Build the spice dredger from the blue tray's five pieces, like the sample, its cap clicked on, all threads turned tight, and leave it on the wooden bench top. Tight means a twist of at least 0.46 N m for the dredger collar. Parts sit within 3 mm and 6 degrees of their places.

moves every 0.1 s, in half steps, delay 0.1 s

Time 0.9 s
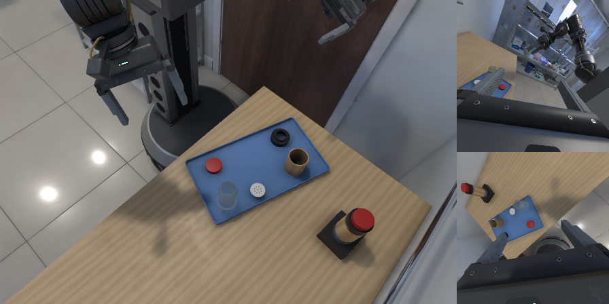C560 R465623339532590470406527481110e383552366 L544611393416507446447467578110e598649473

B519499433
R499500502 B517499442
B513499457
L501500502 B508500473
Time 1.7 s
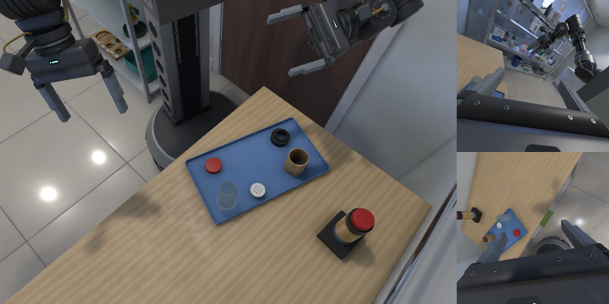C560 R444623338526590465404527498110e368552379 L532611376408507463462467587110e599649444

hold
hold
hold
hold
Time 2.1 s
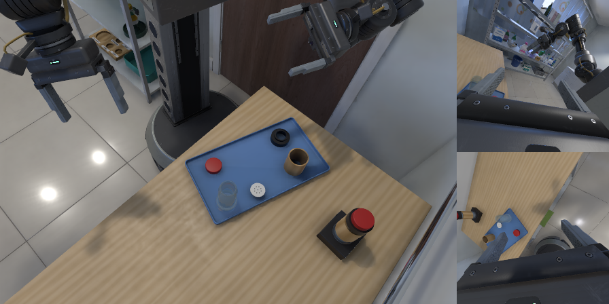C560 R444624337526590465404527498110e368552379 L532611376408507462462467586110e599649444

R497500489497500497462 L500508494501496496464
R489504472491498495500 L500520484502492492500e512494508
R478510444482496491500 L499542466504486486500e525486513
R472516420475494487500e450612495 L500560452503480480500e531482517
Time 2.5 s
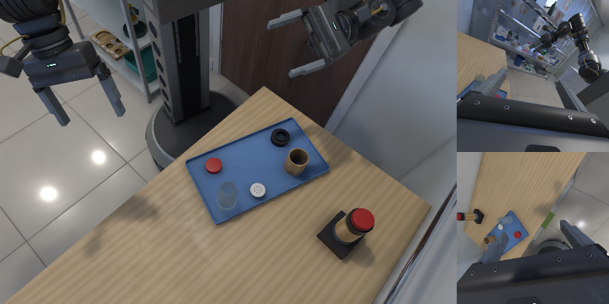C560 R442624332529587460405529495092e364560378 L532614373410512458457468584087e601648445

R471526401468490487500e455614498 L505578445505476474500e520490512
R477536392465488492500 L511586443505472472500
R490544394464486503500 L522596448506470471500
R503550397464484509500 L532598453506470471500
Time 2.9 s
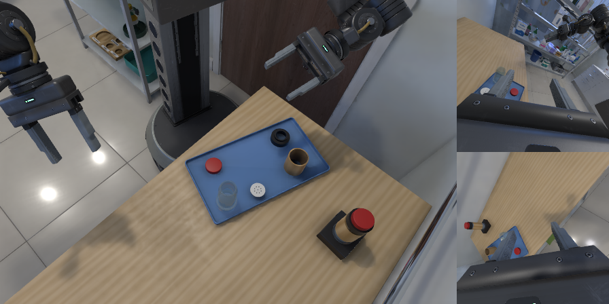C560 R438629315537577447407533483072e358575378 L533628364420526447441473576074e603646447

R515548407467482516500 L542600460506470471500
R521544416467482522500 L549602466506470471500
R527532431470482525500 L557602474506470471500
R528524443474484526500 L563596482508470471500
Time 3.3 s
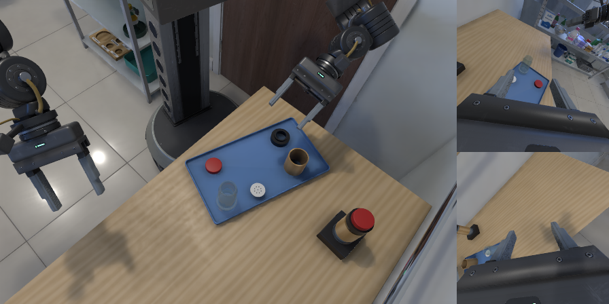C560 R441638298536568437407518466072e360588371 L541647356438542434423483562074e603649449

R524516457480488521500 L571590490507470473500
R519512468485492517500 L569584496505472474500e502526532
R510506480492496508500 L558568499504478478500e499524527
R504504486 L541550501504484485500
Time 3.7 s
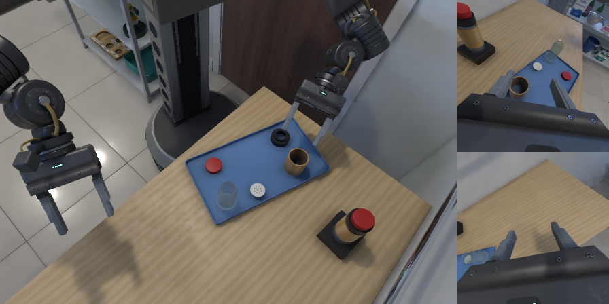C560 R445642290533565431409501458072e366602363 L554664354460554426411496546074e604653455

L525528500
L511516499501496496500
R500500500 L504506499
hold
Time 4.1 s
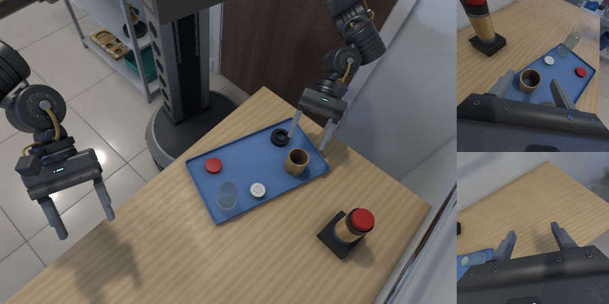C560 R445642289533564431409500458072e367604362 L558670354467557425409500541074e604656458

hold
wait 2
L497506495
L495516488
L489528478
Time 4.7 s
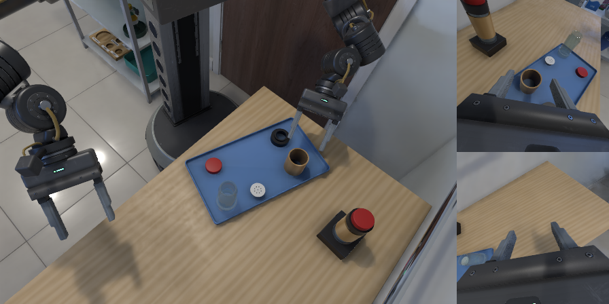C560 R445642289533564431409500458072e367604362 L558671353467557425409500540074e604656458

L486536474
L487540478
L492540485
L496530493
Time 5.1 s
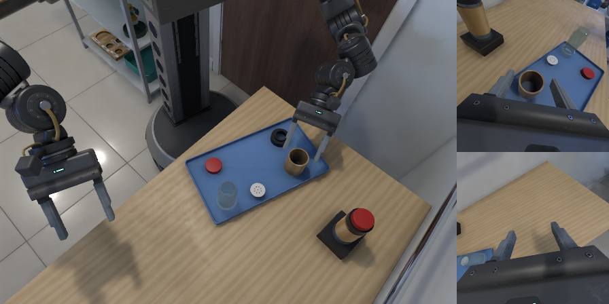C560 R445642289532564431409500458072e367604362 L556678349467558425409500541074e600658456

L499522496
hold
L500504500
hold
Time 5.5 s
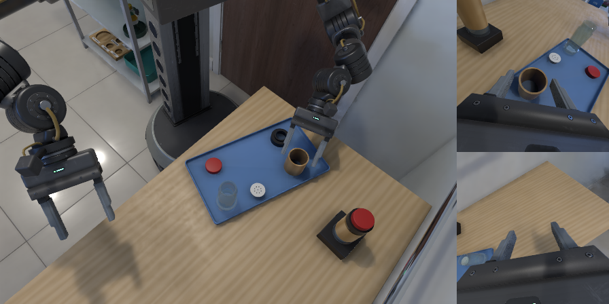C560 R445642289533564431409500458072e367604362 L556681348467557425409500541074e598660457

L499500502500500500463
hold
L500500500
hold
hold
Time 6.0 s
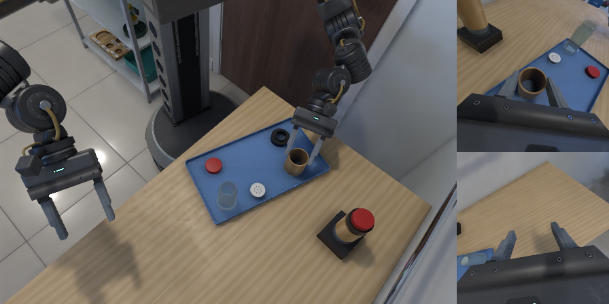C560 R445642289533564431409500458072e367604362 L556681348467558425409500541054e598660457

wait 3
L500488500
L500472500
L496444499
L491424495
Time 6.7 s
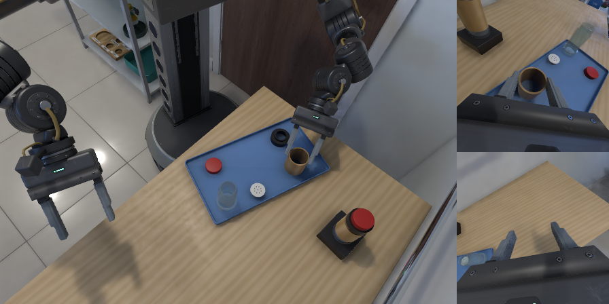C560 R445642289533564431409500458072e367604362 L556678348467557425409500541054e599658455

L473410486e498458448
L453410475
L431426463
L417444455
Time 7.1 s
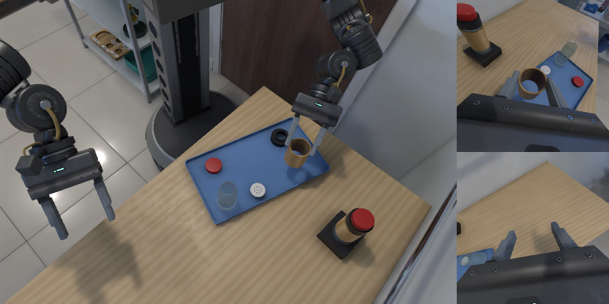C560 R446642289532564431409500458072e367604362 L550662345467557425409500541054e597650443

L408462450
L402470449
L402476449
L402476450e425478442
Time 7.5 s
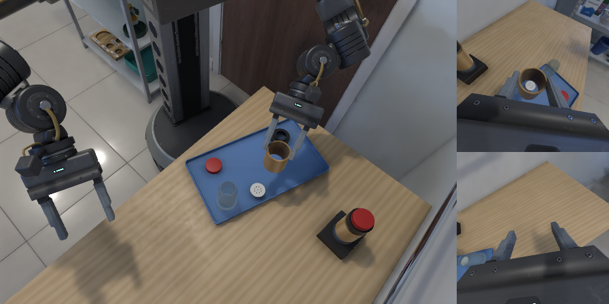C560 R445642289532564431409500458072e367604362 L534655336467558425409500541054e589645433

L408480450e424480450
L413486454
L431494463
L452500477
